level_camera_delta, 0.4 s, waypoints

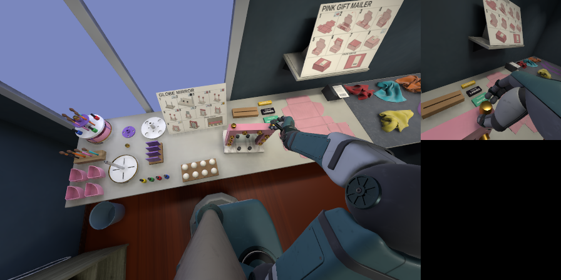R 329 633 356, -27 87 41, 79 -4 61, 34, tips 15 22 124, 23 71 126, 6 71 126. Base. Head 80 67. Camera 913, 0 92 39, 100 0 0

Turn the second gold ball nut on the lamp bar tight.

R498492504449425459499t500501500i500500500m500500500 E500500
